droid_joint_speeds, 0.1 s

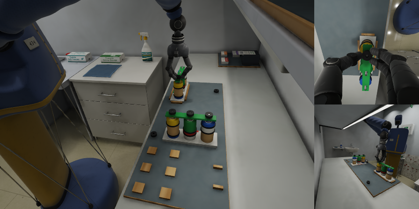R joints 111 16 -119 96 -65 17 14, 786 -9 165, -1 -1 -100, -90 43 0, 18, tips 0 -23 175, 15 18 178, -15 18 178. Torso joints 703. Camera 561 -896 600, 9 82 -56, 98 -16 -8

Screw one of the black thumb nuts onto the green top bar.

[-0.11, 0.04, 0.15, -0.01, -0.15, -0.10, 1.84, 0.98, 0.000, 0.000, 0.000, 0.000, 0.000, 0.000, 0.000, 0.000, 0.000, 0.013]
